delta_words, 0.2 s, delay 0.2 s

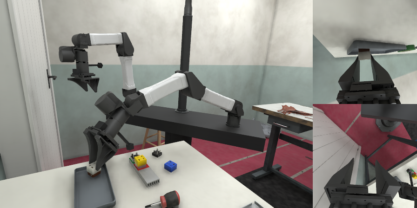R -343 170 902, 1 100 -2, 91 -2 -42, 62. L -192 342 490, -46 58 -67, 81 -2 -58, 31. Camera 379, 1 26 97, 100 -2 0

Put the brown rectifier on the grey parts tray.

R right 0 tipaway 0 L left 3 down 5 near 2 tipleft 1 close 10
